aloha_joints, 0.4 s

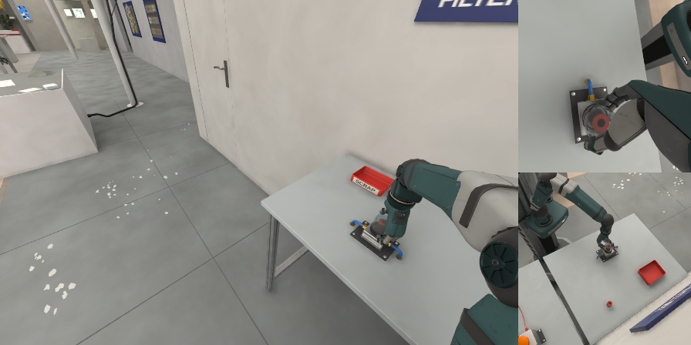R joints -8 21 95 64 170, 584 66 89, 57 18 -80, -76 -24 -60, 66, tips 15 7 125, 21 89 125, 4 87 125. Torso joints 510. Base. Camera 16 215 626, 69 39 -61, 49 -87 0
[-0.143, 0.373, 1.654, 1.118, 2.975, 0.69, 0.015, 0.007, 0.125, 0.021, 0.089, 0.125, 0.004, 0.087, 0.125, 0.510, 0.000, 0.000, 0.000]

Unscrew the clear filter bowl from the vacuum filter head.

[-0.094, 0.384, 1.639, 1.120, 2.302, 0.53, 0.015, 0.017, 0.125, 0.021, 0.080, 0.125, 0.004, 0.082, 0.125, 0.511, 0.000, 0.000, 0.000]
